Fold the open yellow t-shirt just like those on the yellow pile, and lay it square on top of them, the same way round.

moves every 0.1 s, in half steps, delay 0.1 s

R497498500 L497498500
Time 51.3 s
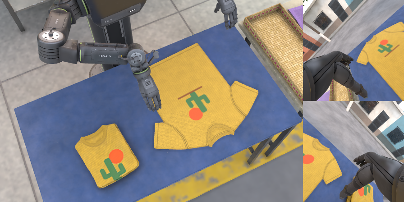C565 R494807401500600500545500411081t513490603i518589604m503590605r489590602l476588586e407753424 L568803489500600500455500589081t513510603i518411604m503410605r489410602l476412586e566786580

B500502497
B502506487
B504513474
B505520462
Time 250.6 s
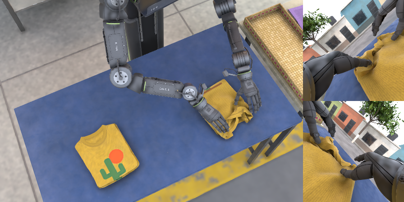C565 R563865397530593478569463437057t534528604i519593603m504601603r489595600l474591584e461815432 L598865419508593464470537588054t560470594i518407603m503399603r489405600l475408583e578829530

R504454499507500507500t488482499m500486500r500491500l502493503 L499454496508500503500i500512501r500512500
R504450499508498509500t494493499i500497499r500496500l501497501 L500450494510500504500i500504500m500505500r500505500l501506503
R506452500507498510500 L500450494513500504500i500502500m500504500r500503500l501500500
R506454497508498511500 L500452492516500504500t497501499r500501500l501501501
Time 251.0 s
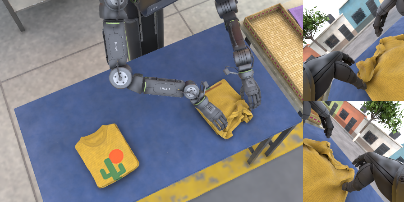C565 R564859396527594481570467436062t514503605i518578606m504577606r489578602l477578590e461812428 L598859418507594467469533589065t515499605i518423606m504421606r489422602l476421590e580828528

R507456496511500514500 L499456490517500506500t499498500m500502500
R509458494514500514500 L500458489517500506500t500495501i500503500m500501500
R510458493514500514500 L500460486517502506500t500499500i500500499
R511460492514498514500 L502462484517502506500t500497500i500501500m500501500
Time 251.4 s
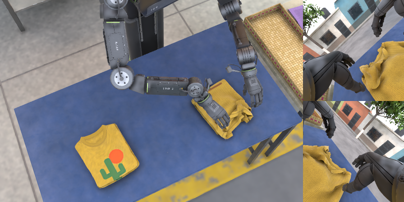C565 R565852396520597487572476435061t512503605i518577605m504576606r489577602l477578590e464806424 L598852417504597476468524592063t513499605i518424606m504424605r489423602l477422591e584825523

R513464490511498514500 L500464483518502507500t500488500i500505501m500504500
R514466489511498514500e536460479 L500466480518500507500t500500499i500499501m500499500
R513470487511500514500 L500468477520500506500i500498500m500499500
R513470487511500514500 L500470477518500504500
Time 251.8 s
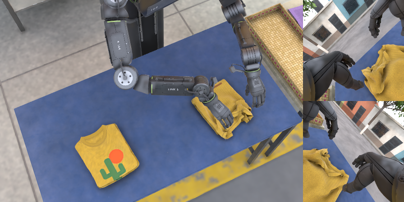C565 R567846394512599495574488434061t512503605i518577605m504576606r489577602l477578590e468801420 L598846414500599487468513594053t513491605i518427606m504426606r489423602l477422591e586821516

R510478490510500510500 L499478484513500504500t500503500
L500486492
L499494499
hold
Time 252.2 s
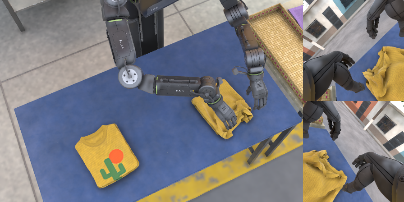C565 R568842392505600501575496434061t512503605i518577605m504576606r489577602l477578590e473796418 L598842411498600495468504595062t513498604i518424606m504424606r489423602l477422591e587817509

hold
R499498501
Lt500490500i500496501m500491500r500492500l500493497
Lt500477500
Lt500472500i500495500r500493500l500494497
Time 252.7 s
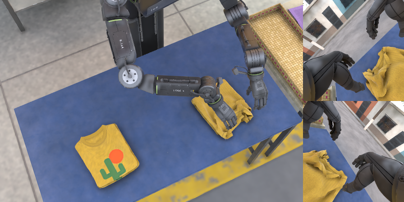C565 R568842392505600501575497434061t512503605i518577605m504576606r489577602l477578590e473796418 L598842411498600495468504595062t513496605i518422606m504422606r489421602l477421590e587817509

Li500495499
hold
hold
hold
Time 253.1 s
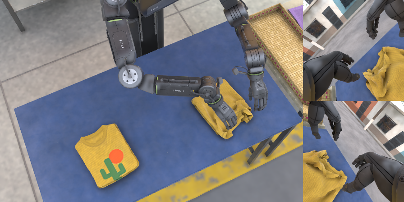C565 R568842392505600501575497434061t512503605i518577605m504576606r489577602l477578590e473796418 L598842411498600495468504595042t513470605i518416606m503415606r489414602l477417588e587817509

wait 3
Rt500509500i500502501m500509500r500509500l500507497
Rt500523500
Rt500528500i500503501
Ri500505500
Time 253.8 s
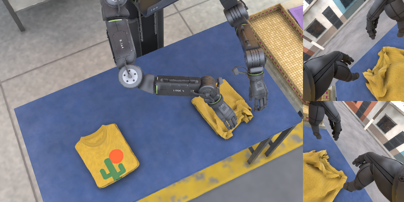C565 R568842392505600501575497434057t512511605i518579606m504583606r489584603l477583588e473796418 L598842411498600495468504595041t513468605i518415605m503415606r489414602l477416588e587817509

Ri500506499
hold
hold
hold
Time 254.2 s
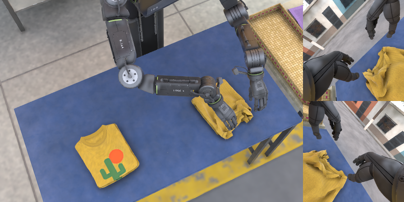C565 R568842392505600501575497434041t513532605i518585605m504585606r489586602l477585588e473796418 L598842411498600495468504595041t513468605i518415605m503415606r489414602l477416588e587817509

hold
R500504497501502501500 L501504499503500500500
R501512493 L503510494503498500500
R504522484501504504500 L504520487504496501500
R504530479503506506500 L507528484506494500500
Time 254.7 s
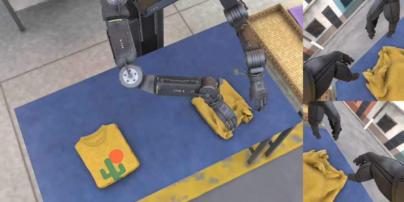C565 R569843391505600501574497433041t513532605i518585605m504585606r489586602l477585588e474796418 L598843411498600496468503595041t513468605i518415605m503415606r489414602l477416588e587817508

R506540475503508509500 L510540479508490500500
R507550473503508509500 L510548479508490500500
R509558475506508509500 L509554477510490501500e495480466
R509560477506506509500 L509554480508492503500e502474467
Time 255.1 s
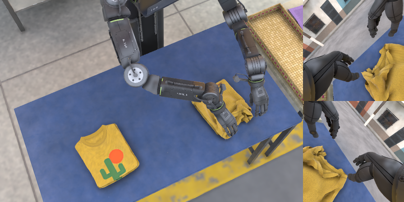C565 R570849387501600503572502430041t513532605i518585605m504585606r489586602l477585588e479797420 L600849407497600501463498593041t513468605i518415605m503415606r489414602l477416588e585816503

R509554483506506506500 L509550486507494501500e502476470
R506548489504504504500 L507542490507496501500
R503538494503502503500 L504532493504496501500
R500528497 L500524497504498501500
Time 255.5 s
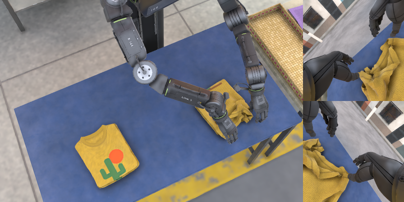C565 R571859384497600507569508428041t513532605i518585605m504585606r489586602l477585588e487797424 L602858404496600506460493591041t513468605i518415605m503415606r489414602l477416588e585812498

L499514499
R497506500
hold
hold
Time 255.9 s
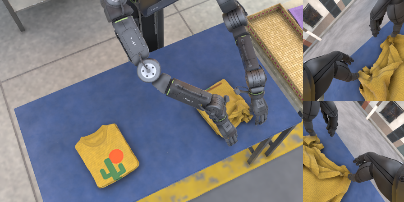C565 R572863383496600508569509428041t513532605i518585605m504585606r489586602l477585588e490798426 L602862404495600508459491591041t513468605i518415605m503415606r489414602l477416588e584811496

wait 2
R499500504 L497502503
R497504506501500501500 L494506503
R497508508 L493512501500498500500
R496514507 L491516503
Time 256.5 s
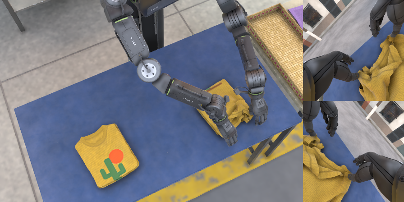C565 R572864383496600508569509428041t513532605i518585605m504585606r489586602l477585588e490798426 L602862404495600507459491591041t513468605i518415605m503415606r489414602l477416588e584811496

R497518506 L493522501500498500500
R496522504 L494526503500498500500
R497522503 L497526503
R497520503 L497524503
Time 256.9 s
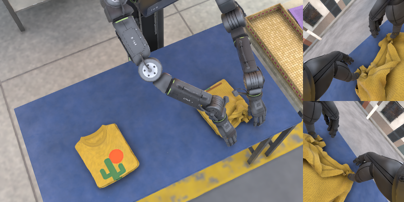C565 R571867384495600509569510428041t513532605i518585605m504585606r489586602l477585588e492799428 L601866404495600508458491590041t513468605i518415605m503415606r489414602l477416588e582812496

R497514503 L499518501
R497510503 L499514501
hold
hold
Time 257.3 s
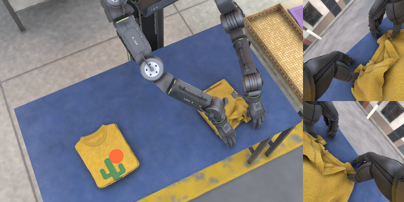C565 R571870384495600508569509428041t512532605i518585605m504585605r489586602l477585588e493799429 L601870404495600507458491590041t513468605i518415605m503415605r489414602l477416588e581812495

Rm499501499 L500504503m500499500
R499504501 L500504503500500500500
Lm500498500
Rm500501501
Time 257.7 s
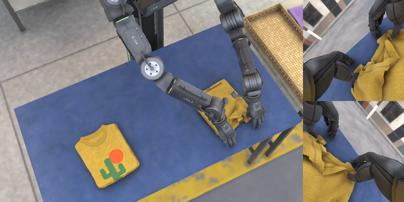C565 R571870384496600508569509428041t512532605i518585605m503585605r489586602l477585588e494799429 L601870404495600507458492590041t513468605i518415605m503415605r489414602l477416588e581812495

Lm500498500
Rm500500502 Lm500497500
Li500502500m500503500r500504500l500504502
Rm501501502 Li500509501m500514500r500515501l498507503
Rm501502501 Li501519502r499519501l496516505
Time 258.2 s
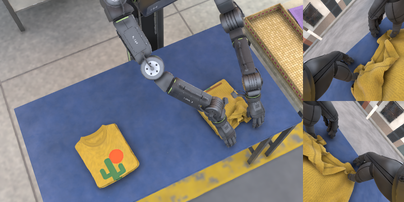C565 R571870384496600508569509428041t512532605i518585605m503585606r489586602l477585588e494799430 L601870404495600507458492590040t513468605i518417606m503415605r489417602l477418589e581812495

Rm501503500 L499502501i502516502m500511500r497515502l497517505
Rm501504499 Li501514501m500505500r499513501l499517503
Rm501505497 Li501514500r500512500l501513501
R497504503501500501500m500506497 Li500514500m500501500r501513499l500506500
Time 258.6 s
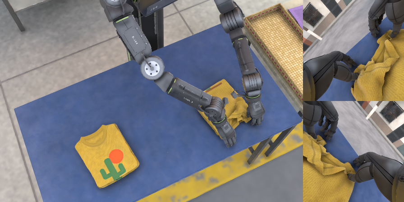C565 R571870384496600508569508428041t512532605i518585605m504584606r489586602l477585588e494799429 L601870404495600507458492590025t513468605i519433608m503429605r487437604l473438594e581812495

Rm500506497 Li500514499r502513499l501505499
Rm499502499 Li499515498r502511498l502504499
Rm499497501 Li498517495l502505499
Rm500496502 Li498512496r500503499l502505498
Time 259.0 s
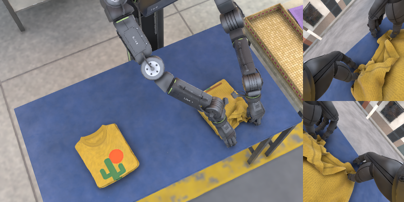C565 R571870384495600508569509428043t512532605i518585605m503590603r489586602l477585588e494799430 L601870404495600507458491590017t513469605i519450607m504429605r490452603l475445593e581812495

R497502503m500496502 Li499503499
Li499499501
Rm500497502 Li500498501
Rm501495502
Rm501494502
Ri500494501m501487501r500490500l500491504
Ri500483502m500485500r500481501l497488505
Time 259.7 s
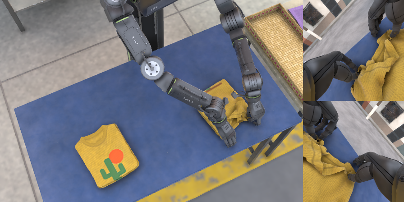C565 R572870384496600508569508428042t512532605i518585605m503586606r489586602l477585588e494799429 L601870404495600507458491590014t513469605i518454606m504429605r489454602l477450592e581812495

Ri501481502r498482501l497483505
Ri502485502r498487501l498483504
Ri501487501m500494500r499488501l500485502
Ri501487500r500488500l501489500
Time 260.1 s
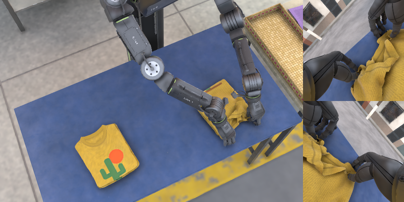C565 R572870384496600508569509428027t512532605i519569608m503572606r488567604l474567594e494799429 L601870404495600507458491590015t513469605i518454606m503429605r489454602l477450592e581812495

Ri501484499r501487499l500495500
Rr502487498l501496499
Ri500490499l502496499
Ri499492499l502496499
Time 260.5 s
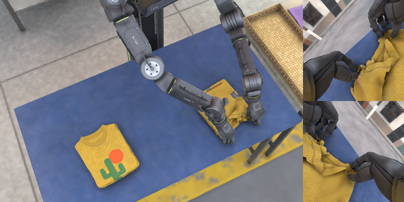C565 R572870384496600508569509428019t512532605i520556608m503569606r489551603l474557594e494799429 L601870404495600507458491590015t513469605i518454606m504429605r489454602l477450592e581812495

Rl502496498
hold
Ri500497499
Rl500499500
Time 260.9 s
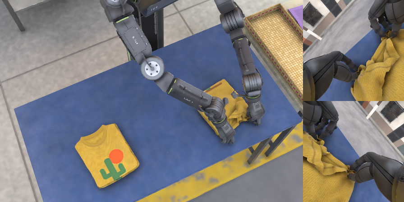C565 R571870384495600508569509428015t512532605i520550607m503569606r490546602l477550592e494799429 L601870404495600507458491590015t513469605i518454606m504429605r489454602l477450592e581812495

Rm500497499
Rt500504500i498490498m500495500r500496500l500496500 Lt500495500i500505499m500504500r500504500l500504500
Rt500505500m500495500r500495500l500495500 Lm500505500r500505500l500505500
Ri498489497m500495500r500495500l500494500 Lt500494500i500505499m500505500r500505500l500505500
Rt501503500i499495499m500495500r500495500l500495500 Li499506499m500505500r500505500l501505500
Rt501502499m500495500r500496500l500494500 Lt500497499m500505500l501505500
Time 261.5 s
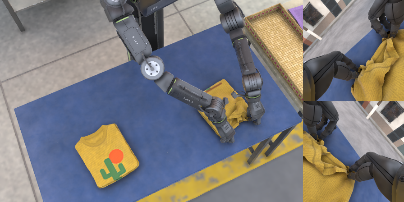C565 R571870384495600508569509428010t512533605i519546607m503564605r490542602l477545592e494799429 L601870404495600507458491590011t513467606i519456606m504434605r489458602l476454592e581812495

Rm500495500 Lm500505500l500505500
Ri499496499m500495500 Li499502499m500505500l500503500
Rt501502499m500495500 Lm500505500
Rm500495500 Li500501500m500505500
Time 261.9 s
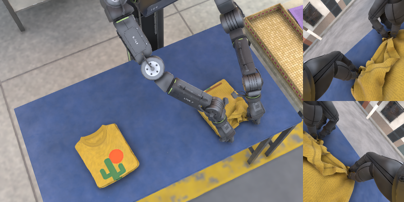C565 R572870384495600508569509428007t512532605i519545606m503558605r490539602l476540592e494799430 L601870403495600507458491590008t512469606i518458606m504440605r489461602l476460592e581812495

Rm500494500 Lm500505500
Rm500494500 Lm500505500
Rm500494500 Lm500505500
Rm500494500 Lm500505500
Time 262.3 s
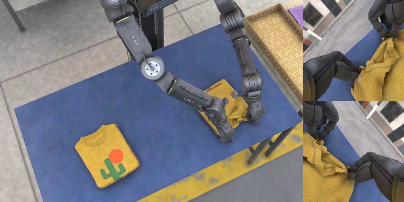C565 R572870384495600508569509428004t512532605i518545606m503552606r490538602l476539592e494799430 L601870404495600507458491590005t512468606i518457606m504446605r489461602l477460592e581812495

Rm500493499 Lm500505500
Rm500493499 Lm500505500
Rm500492499 Lm500505500
Rm500492499 Lm500505500
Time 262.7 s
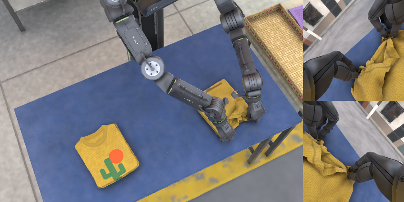C565 R572870384495600508569509428002t512531605i518545606m503548607r490538602l476539592e494799430 L601870404495600507458491590002t512468606i518457606m504452605r489461602l477460592e581812495

Rt501508498i499493498m501496498 Lm500505500
Rt503525489i498484493m501492494 Lm500506500
Rt506539478i497476488m502487492 Lm500506500
Rt508542470i496472484m501485491 Lt502483494i499510496m500504497
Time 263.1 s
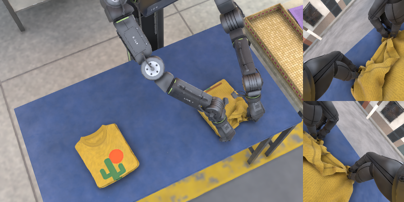C565 R572870384495600508569509428000t511533605i518544606m503545607r490538602l476539592e494799430 L601870404495600507458491590000t512469606i518457606m504457606r489461602l477460592e581812495

Rt509540471m503486492 Lt504466483i498518491m501508494
Rt509539472 Lt507455470i496526485m501512491
Ri496475485 Lt507455469
hold
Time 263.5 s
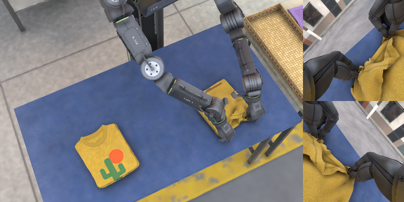C565 R571870384495600508569509428000t510537603i519541605m502545606r490538602l476539592e494800430 L601870404495600507458491590000t512466605i518457606m505457606r489461602l477460592e581812495

hold
Ri496475485
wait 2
R497494503499500499500 L500494503
R496486504 L500486503499502499500
